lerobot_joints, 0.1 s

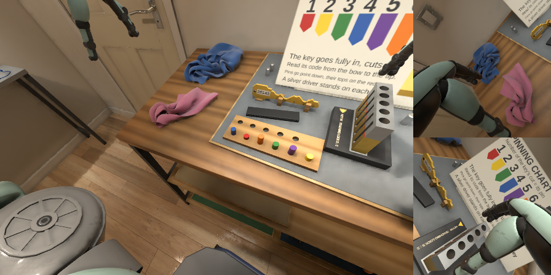R joints 116 64 -67 110 110 -92 83, 550 -84 162, -1 0 -100, 94 35 -1, 81, tips 13 -10 103, 18 89 104, 3 90 105. L joints 76 134 -28 116 147 -89 50, 404 383 260, -1 0 -100, -100 0 1, 81, tips 13 10 103, 18 -89 104, 3 -90 105. Torso joints 119. Base. Head 32 38. Camera 221 47 362, 46 42 -79, 51 -85 -16
{"right_j1.pos": 116.1, "right_j2.pos": 64.5, "right_j3.pos": -67.2, "right_j4.pos": 109.8, "right_j5.pos": 110.1, "right_j6.pos": -92.3, "right_j7.pos": 82.5, "right_grip.pos": 100, "right_thumb_x.pos": 12.7, "right_thumb_y.pos": -10.5, "right_thumb_z.pos": 103.3, "right_index_x.pos": 17.8, "right_index_y.pos": 89.1, "right_index_z.pos": 104.2, "right_middle_x.pos": 3.4, "right_middle_y.pos": 89.7, "right_middle_z.pos": 105.2, "left_j1.pos": 76.4, "left_j2.pos": 133.5, "left_j3.pos": -27.6, "left_j4.pos": 116.1, "left_j5.pos": 146.6, "left_j6.pos": -88.5, "left_j7.pos": 50.0, "left_grip.pos": 100, "left_thumb_x.pos": 12.7, "left_thumb_y.pos": 10.3, "left_thumb_z.pos": 103.3, "left_index_x.pos": 17.8, "left_index_y.pos": -89.0, "left_index_z.pos": 104.3, "left_middle_x.pos": 3.4, "left_middle_y.pos": -89.5, "left_middle_z.pos": 105.3, "t1.pos": 118.7, "forward.pos": 0.0, "left.pos": 0.0, "turn_left.pos": 0.0, "pan.pos": 32.1, "tilt.pos": 37.6}

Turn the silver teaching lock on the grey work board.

{"right_j1.pos": 119.0, "right_j2.pos": 65.3, "right_j3.pos": -66.8, "right_j4.pos": 110.8, "right_j5.pos": 112.0, "right_j6.pos": -94.2, "right_j7.pos": 83.9, "right_grip.pos": 100, "right_thumb_x.pos": 12.6, "right_thumb_y.pos": -10.3, "right_thumb_z.pos": 103.3, "right_index_x.pos": 17.8, "right_index_y.pos": 89.0, "right_index_z.pos": 104.3, "right_middle_x.pos": 3.4, "right_middle_y.pos": 89.6, "right_middle_z.pos": 105.3, "left_j1.pos": 75.2, "left_j2.pos": 138.6, "left_j3.pos": -26.5, "left_j4.pos": 115.2, "left_j5.pos": 150.5, "left_j6.pos": -86.1, "left_j7.pos": 45.9, "left_grip.pos": 100, "left_thumb_x.pos": 12.7, "left_thumb_y.pos": 10.3, "left_thumb_z.pos": 103.3, "left_index_x.pos": 17.8, "left_index_y.pos": -89.0, "left_index_z.pos": 104.3, "left_middle_x.pos": 3.4, "left_middle_y.pos": -89.5, "left_middle_z.pos": 105.3, "t1.pos": 108.8, "forward.pos": 0.1, "left.pos": 0.0, "turn_left.pos": 0.0, "pan.pos": 32.1, "tilt.pos": 37.6}
